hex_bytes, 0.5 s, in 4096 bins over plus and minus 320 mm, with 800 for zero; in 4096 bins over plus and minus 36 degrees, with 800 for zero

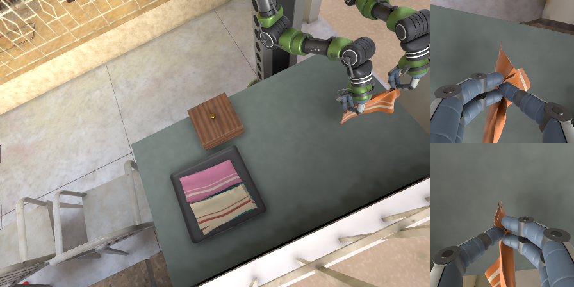R 329 900 486, 0 100 0, -35 0 94, 0, tips 0 -6 142, 12 8 144, -12 7 145. L 510 901 561, -1 100 0, 48 0 -88, 0, tips 0 6 142, 12 -7 145, -12 -7 144. Base. Camera 1081, -19 90 38, 98 20 0

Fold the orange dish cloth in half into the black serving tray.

800800800800800800FFF800800800800800800800800800800800800800800800FFF800800800800800800800800800835584808
